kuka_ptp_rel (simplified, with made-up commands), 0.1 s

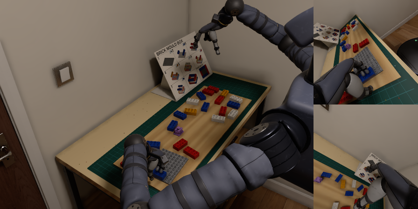R joints 85 51 -53 104 -114 97 -137, 562 -260 379, 0 0 -100, 100 0 0, 96, tips 15 -12 123, 23 106 124, 6 106 125, -10 40 66, -21 39 60. L joints 47 57 -64 104 87 -60 -44, 454 205 50, -1 9 -100, -17 98 9, 36, tips 15 -19 124, 24 -70 125, 6 -70 123, -10 -40 66, -21 -39 59. Torso joints 764. Camera -76 727 852, 58 -60 -55, -73 -68 -4

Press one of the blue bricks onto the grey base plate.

R: PTP_REL {A1 -0.06, A2 0.22, A3 0.10, A4 0.21, A5 0.10, A6 -0.02, A7 0.02}
L: PTP_REL {A1 0.52, A2 0.33, A3 0.37, A4 0.81, A5 0.21, A6 -0.71, A7 0.68}
L: GRIP(47.5)
L: SET_middle({middle_x 0.0, middle_y -1.3, middle_z 0.3})
